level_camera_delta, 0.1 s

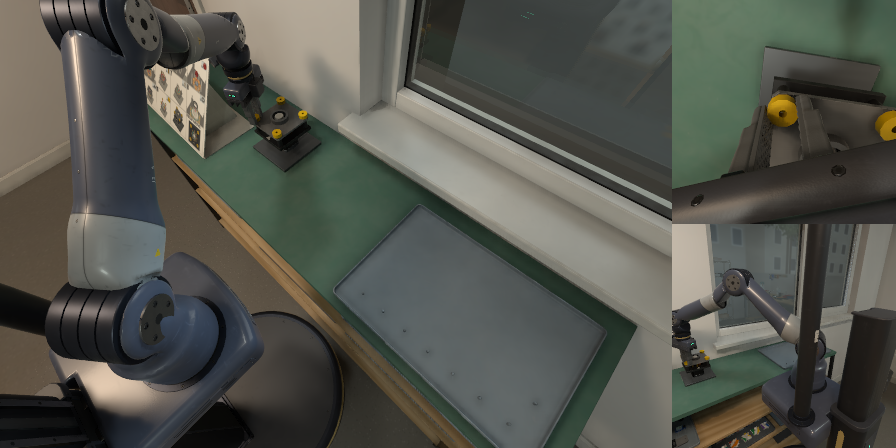R -262 569 695, 0 100 0, 31 0 95, 24. Base. Camera 691, -6 86 51, 100 7 0

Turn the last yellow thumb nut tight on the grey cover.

R500501498500553500490 B500500500
